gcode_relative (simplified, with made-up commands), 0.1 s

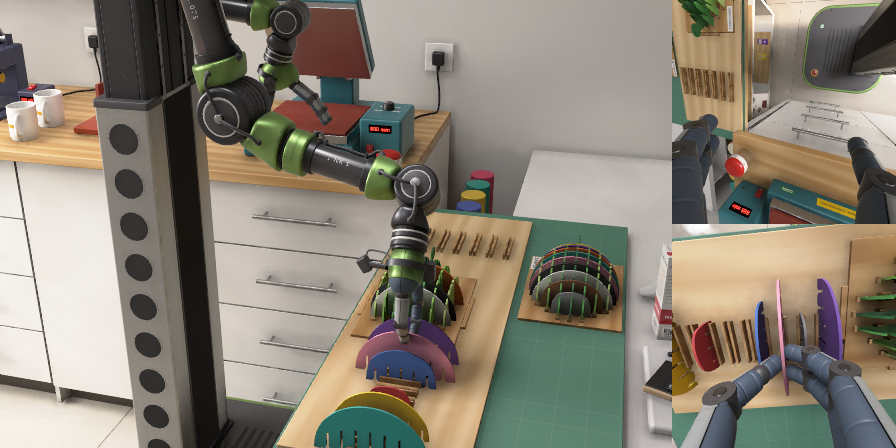R 488 -321 94, 0 0 -100, 0 100 0, 0, tips 0 -9 146, 12 8 147, -12 8 147. L 110 222 260, 31 0 -95, -95 0 -31, 126, tips 0 75 145, 12 -74 147, -12 -74 147. Base. Camera 768 -1591 859, -27 87 -40, 96 29 -2

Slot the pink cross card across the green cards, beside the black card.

T1 G91 G1 X-0.6 Y0.5 Z7.5
T1 M100 (thumb) 0.0 7.2 -3.5
T1 M100 (index) 0.0 -5.1 -3.2
T1 M100 (middle) 0.0 -5.2 -3.2
